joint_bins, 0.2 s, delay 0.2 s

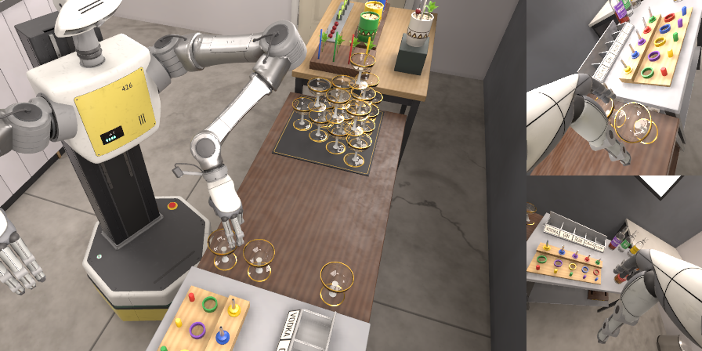R joints 74 108 -46 107 -79 76 -156, 495 -418 402, 0 0 -100, 100 0 0, 104, tips 9 -10 133, 25 112 135, 7 113 135, -11 113 131. L joints 103 46 -107 130 47 -62 107, 561 4 147, -1 1 -100, -97 26 1, 101, tips 9 8 134, 26 -109 135, 7 -110 136, -11 -43 71. Torso joints 587. Base. Camera 1100 -405 1043, -48 50 -72, 72 69 0

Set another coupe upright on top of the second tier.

128 128 128 128 128 127 127 255 128 128 128 128 128 128 128 128 128 128 128 128 128 127 128 127 128 128 128 249 128 128 128 128 128 128 128 128 128 128 128 128 128 128 128 128
